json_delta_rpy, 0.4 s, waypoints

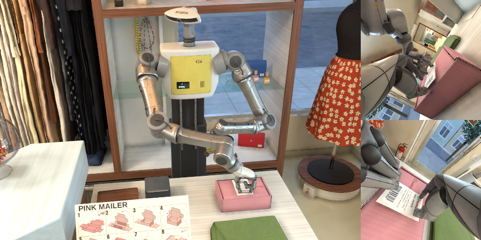R 621 189 91, 0 1 -100, 8 100 1, 18, tips 15 26 134, 16 75 135, 7 47 80, -11 43 71. L 519 181 105, 46 49 -74, -86 4 -51, 11, tips 15 -31 135, 17 -69 136, 7 -47 80, -11 -43 72. Base. Camera 1902 -201 1118, -89 7 -45, 9 100 -3

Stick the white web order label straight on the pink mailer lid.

{"right": {"position": {"x": -0.4, "y": -2.4, "z": -9.8}, "rotation": {"roll": -0.2, "pitch": 0.2, "yaw": 0.0}, "grip": 0.18, "thumb": {"thumb_x": 0.1, "thumb_y": -1.1, "thumb_z": 0.6}, "index": {"index_x": 0.8, "index_y": -1.9, "index_z": -0.5}, "middle": {"middle_x": -0.1, "middle_y": 0.0, "middle_z": 0.1}, "ring": {"ring_x": 0.0, "ring_y": -0.6, "ring_z": 0.5}}, "left": {"position": {"x": -18.0, "y": 1.0, "z": 4.8}, "rotation": {"roll": 0.1, "pitch": 0.0, "yaw": 0.1}, "thumb": {"thumb_x": -0.2, "thumb_y": 0.0, "thumb_z": -0.1}, "index": {"index_x": -0.1, "index_y": 0.2, "index_z": 0.0}, "middle": {"middle_x": -0.1, "middle_y": 0.4, "middle_z": -0.2}, "ring": {"ring_x": 0.0, "ring_y": 0.0, "ring_z": 0.1}}}
